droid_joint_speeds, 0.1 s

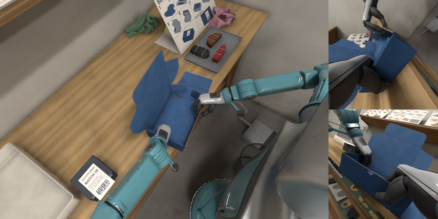R joints -10 60 -18 129 33 -21 34, 394 -197 886, 25 45 -86, 86 31 41, 0, tips 15 29 124, 23 44 124, 4 42 122. L joints 85 24 -108 106 33 -40 27, 469 -19 872, 38 5 -92, -24 97 -5, 4, tips 14 -33 124, 21 -51 125, 4 -53 125. Torso joints 315. Base. Camera 229 172 1628, 35 -36 -87, -81 -58 -8

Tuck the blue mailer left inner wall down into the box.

[0.00, 0.00, 0.00, 0.00, 0.00, 0.00, 0.00, 1.00, 0.000, 0.000, 0.000, 0.000, 0.000, 0.000, 0.000, 0.000, 0.000, -0.30, 0.02, 0.09, 0.31, -1.08, -0.61, 0.23, 1.00, -0.010, 0.020, 0.011, 0.002, -0.028, 0.013, 0.003, -0.014, 0.007, 0.000, 0.000, 0.000, 0.00]
